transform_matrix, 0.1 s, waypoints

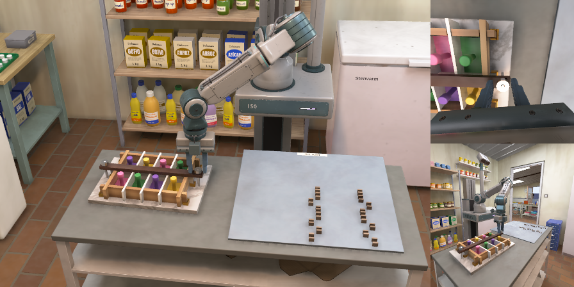R 546 -201 83, 0 1 -100, -7 100 1, 33. Base. Camera 1835 70 1009, -83 -14 -54, -15 99 -3
matrix: -0.997 -0.075 0.005 0.546 -0.075 0.997 0.005 -0.201 -0.005 0.005 -1.000 0.083; gripper: 0.033
base: 0.000 0.000 0.000

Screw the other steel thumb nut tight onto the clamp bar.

matrix: -0.840 -0.543 0.002 0.546 -0.543 0.840 0.007 -0.202 -0.005 0.005 -1.000 0.090
